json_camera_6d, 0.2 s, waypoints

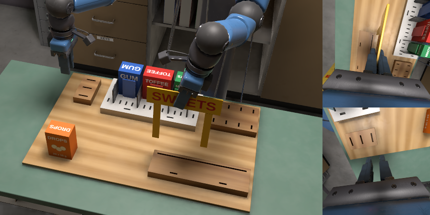R -290 -125 1434, -5 71 70, -22 67 -71, 20. L 50 -15 1221, -30 65 70, 22 -67 71, 7. Base. Camera 1078, 5 -72 -70
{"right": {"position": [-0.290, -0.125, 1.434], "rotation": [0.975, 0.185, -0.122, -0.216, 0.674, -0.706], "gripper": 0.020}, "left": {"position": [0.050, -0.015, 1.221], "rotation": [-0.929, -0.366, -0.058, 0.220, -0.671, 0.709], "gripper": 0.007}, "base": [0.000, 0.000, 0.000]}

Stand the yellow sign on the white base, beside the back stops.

{"right": {"position": [-0.290, -0.125, 1.434], "rotation": [0.975, 0.185, -0.122, -0.216, 0.674, -0.706], "gripper": 0.020}, "left": {"position": [0.025, -0.045, 1.261], "rotation": [-0.924, -0.376, -0.064, 0.219, -0.660, 0.719], "gripper": 0.000}, "base": [0.000, 0.000, 0.000]}
